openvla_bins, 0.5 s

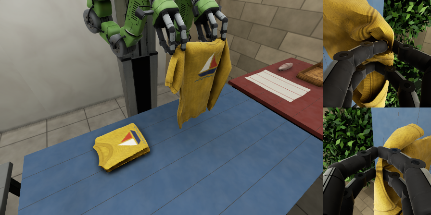R 46 -188 458, 34 94 3, -36 10 93, 0, tips 18 -4 147, 18 5 148, -18 8 148, -18 -8 149. L 198 -246 540, 34 94 3, 38 -11 -92, 0, tips 19 22 145, 18 6 142, -18 -7 148, -18 2 147. Base. Camera 612, 2 -74 -67

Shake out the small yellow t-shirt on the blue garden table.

127 126 127 127 126 128 0 128 128 128 128 128 128 128 128 128 128 128 128 128 129 129 128 128 128 0 128 128 128 128 128 128 128 128 128 128 128 128 128 128 128
